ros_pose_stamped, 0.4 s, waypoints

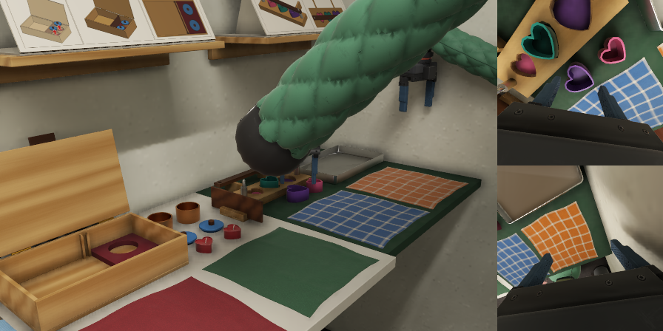R 749 -438 213, 0 0 -100, 0 -100 0, 110. L 812 -36 58, 0 0 -100, -68 -74 0, 71. Camera -91 787 475, 77 -57 -30, -60 -80 -2
right_pose: {position: {x: 0.7493, y: -0.4378, z: 0.2134}, orientation: {x: -1.000, y: 0.000, z: 0.001, w: 0.001}}
right_gripper: {position: 0.1100}
left_pose: {position: {x: 0.8119, y: -0.0359, z: 0.0579}, orientation: {x: 0.932, y: -0.362, z: 0.001, w: 0.000}}
left_gripper: {position: 0.0712}

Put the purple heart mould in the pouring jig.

right_pose: {position: {x: 0.7494, y: -0.4381, z: 0.2132}, orientation: {x: -1.000, y: 0.000, z: 0.001, w: 0.001}}
left_pose: {position: {x: 0.8129, y: -0.0372, z: 0.0305}, orientation: {x: 0.930, y: -0.368, z: -0.001, w: 0.000}}
